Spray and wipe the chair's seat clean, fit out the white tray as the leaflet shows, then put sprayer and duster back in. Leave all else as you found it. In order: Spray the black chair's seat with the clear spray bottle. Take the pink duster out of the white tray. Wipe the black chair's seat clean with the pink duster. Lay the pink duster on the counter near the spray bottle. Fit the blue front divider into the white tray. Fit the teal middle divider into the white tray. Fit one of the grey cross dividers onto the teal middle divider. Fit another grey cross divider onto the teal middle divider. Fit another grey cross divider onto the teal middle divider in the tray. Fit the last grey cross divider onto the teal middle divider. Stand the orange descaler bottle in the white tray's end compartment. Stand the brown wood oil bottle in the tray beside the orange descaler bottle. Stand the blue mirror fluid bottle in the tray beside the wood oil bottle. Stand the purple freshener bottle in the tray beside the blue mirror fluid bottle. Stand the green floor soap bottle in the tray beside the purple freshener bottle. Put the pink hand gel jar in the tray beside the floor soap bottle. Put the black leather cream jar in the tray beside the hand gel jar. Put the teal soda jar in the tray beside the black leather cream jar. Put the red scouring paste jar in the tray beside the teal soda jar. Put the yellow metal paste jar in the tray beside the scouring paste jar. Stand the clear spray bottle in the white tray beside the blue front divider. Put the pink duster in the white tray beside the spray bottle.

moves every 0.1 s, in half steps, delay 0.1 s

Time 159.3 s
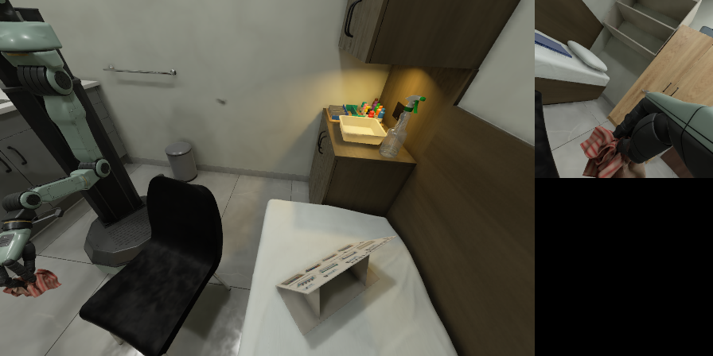C539 R307673322510593465524463410000t516547648i534556649m505563652r483558646e284655451

R500462500e500460502
R500462500e500460502
R500460500e500460500
R500458500e500460500
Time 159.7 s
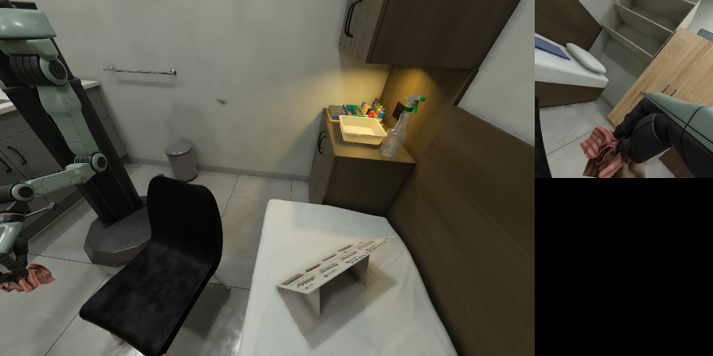C539 R307664322510593465524463410000t516547648i534556649m505563652r483558646e284646451

R500460500e500460500
R500464500e500460502
R500460500e500460500
R500460500e500460500
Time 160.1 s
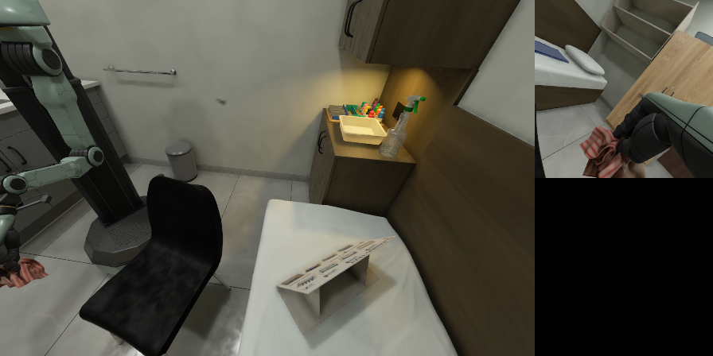C539 R307656322510593465524463410000t516547648i534556649m505563652r483558646e284637451

R500460500e500460500
R500458500e500460500
R500458500e500460500
R500460500e500460500
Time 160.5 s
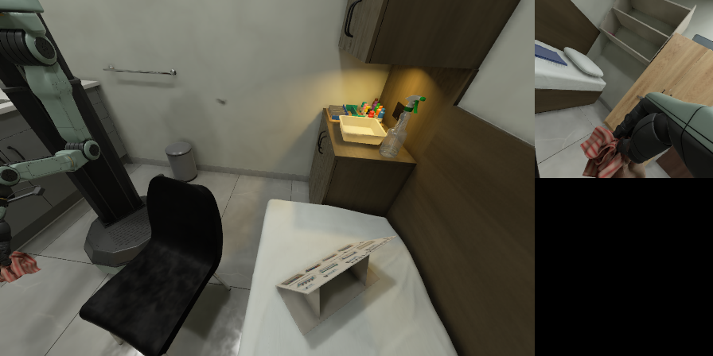C539 R307646322510593465524463410000t516547648i534556649m505563652r483558646e284628451

R500464500e500460502
R500460500e500460500
R500458500e500460500
R500460500e500460500
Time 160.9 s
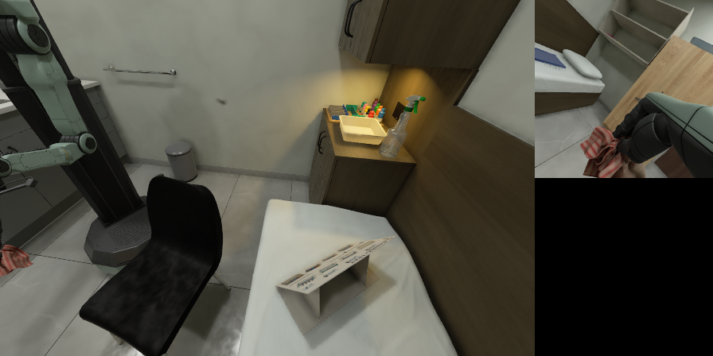C539 R307637322510593465524463410000t516547648i534556649m505563652r483558646e284619451

R500460500e500460500
R500462500e500460502
R500460500e500460502
R500460500e500460500
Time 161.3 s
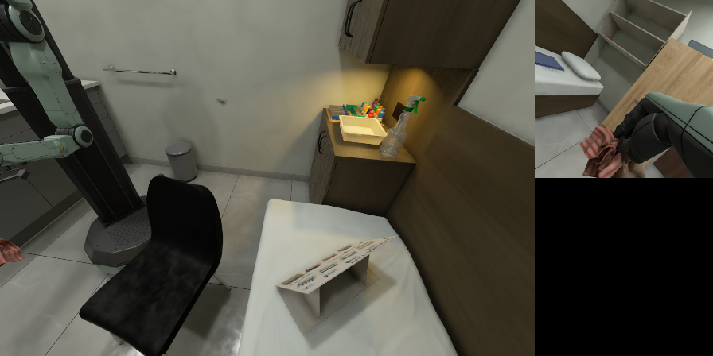C539 R307629322510593465524463410000t516547648i534556649m505563652r483558646e284610451

R500460500e500460500
R500460500e500460502
R500460500e500460502
R500460500e500460500
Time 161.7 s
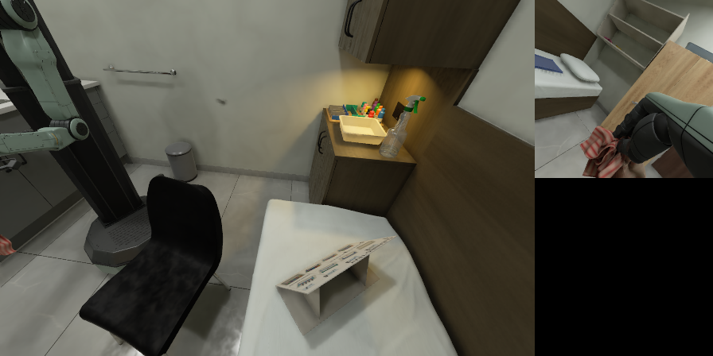C539 R307620322510593465524463410000t516547648i534556649m505563652r483558646e284601451

R500460500e500460500
R500458500e500460500
R500460500e500460502
R500462500e500460502
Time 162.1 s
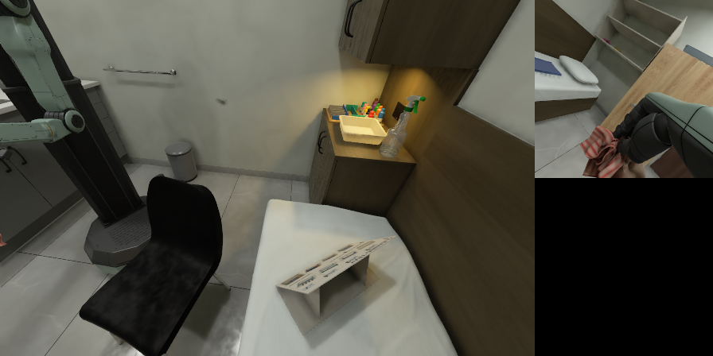C539 R307611322510593465524463410000t516547648i534556649m505563652r483558646e284592451

R500466500e500460502
R500470500e501460504
R500476502e501468504
R500484502e500482502
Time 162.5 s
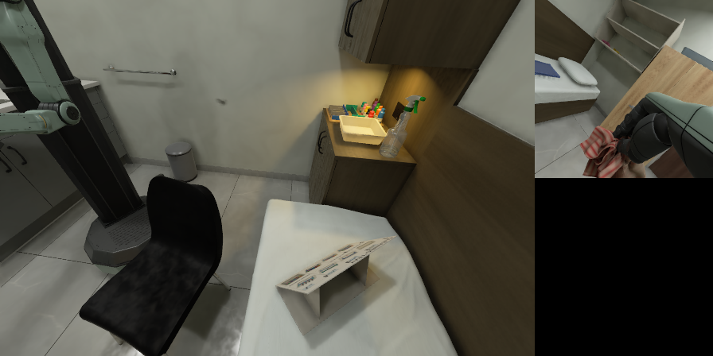C539 R307604322510593465524463410000t516547648i534556649m505563652r483558646e284583451

hold
hold
hold
hold
hold
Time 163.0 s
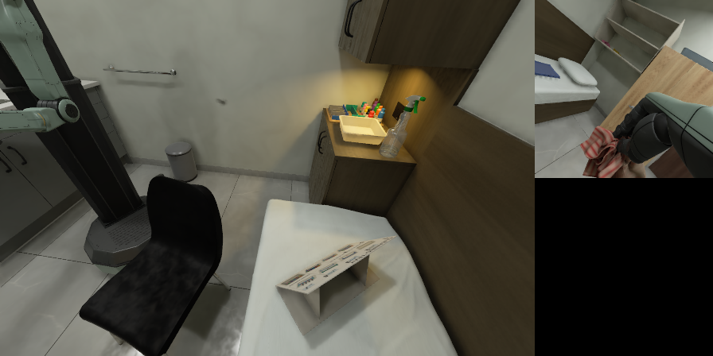C539 R307602322510593465524463410000t516547648i534556649m505563652r483558646e284581452

R500498500 B500500503
B500500508
B500500513
B500500518
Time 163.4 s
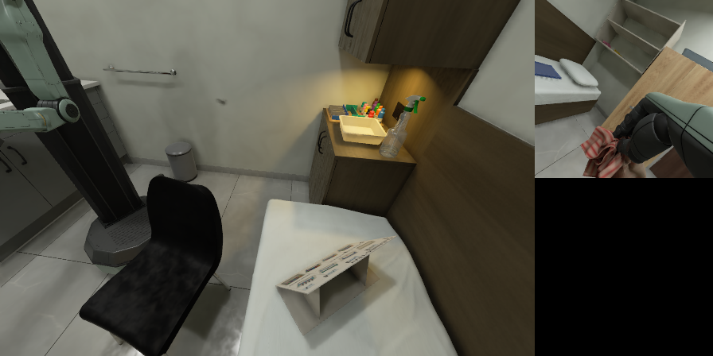C539 R309602323510593465526463411000t516547648i534556649m505563652r483558646e284581452

B500500522
B500500527
B500500531
B500500535
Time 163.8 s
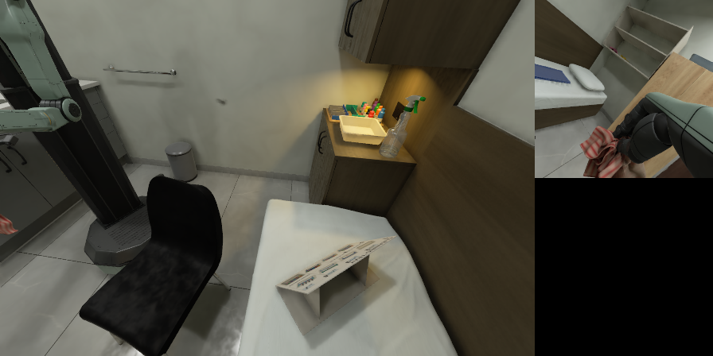C539 R320602326513593466532463413000t516547648i534556649m505563652r483558646e285581453

R502498502 B500500539
B500500543
B500500547
R500500500 B500500550
